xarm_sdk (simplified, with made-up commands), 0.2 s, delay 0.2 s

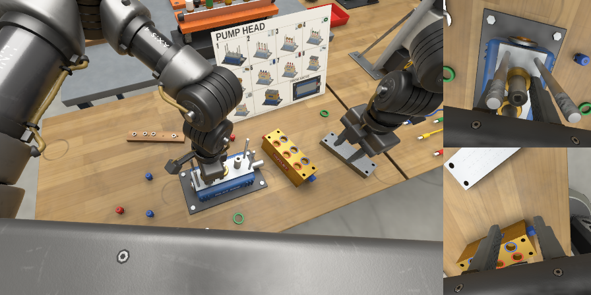R 398 -311 141, 0 0 -100, -92 -39 0, 44. L 334 55 89, -3 8 -100, 92 39 0, 34. Base. Head 3 60. Camera 117 3 620, 50 2 -87, 5 -100 0
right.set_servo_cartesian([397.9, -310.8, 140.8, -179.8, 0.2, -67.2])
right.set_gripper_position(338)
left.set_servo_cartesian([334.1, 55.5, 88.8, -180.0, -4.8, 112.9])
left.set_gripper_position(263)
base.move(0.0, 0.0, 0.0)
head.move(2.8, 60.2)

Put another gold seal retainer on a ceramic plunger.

right.set_servo_cartesian([397.9, -310.6, 140.8, -179.8, 0.2, -67.2])
left.set_servo_cartesian([334.4, 55.0, 84.4, -180.0, -4.7, 112.9])
left.set_gripper_position(2)
base.move(-0.1, 0.0, 0.0)
